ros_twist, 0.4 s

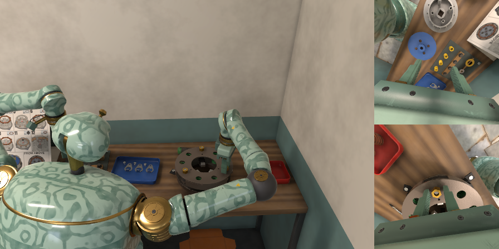R 536 -370 113, -1 0 -100, -99 13 1, 30. L 359 200 205, 0 0 -100, 77 64 0, 66. Base. Camera -513 -494 991, 81 22 -55, 27 -96 2

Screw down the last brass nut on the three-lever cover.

right_twist: {linear: {x: 0.001, y: 0.000, z: -0.001}, angular: {x: 0.00, y: -0.01, z: 2.24}}
right_gripper: {position: 0.030}
left_twist: {linear: {x: 0.000, y: 0.000, z: 0.000}, angular: {x: 0.00, y: 0.00, z: 0.00}}
left_gripper: {position: 0.066}
cmd_vel: {linear: {x: 0.000, y: 0.000}, angular: {z: 0.000}}
